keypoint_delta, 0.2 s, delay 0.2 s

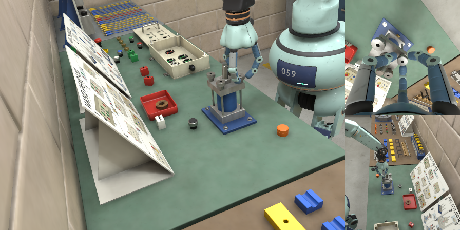R 129 399 763, 0 100 0, 51 -1 -86, 29, tips 0 -22 146, 20 10 146, -19 12 146. Base. Camera 546, -8 55 83, 99 15 0

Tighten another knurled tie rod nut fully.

R500500500508500479493501522t500506500i494498500m506496500 B500500500
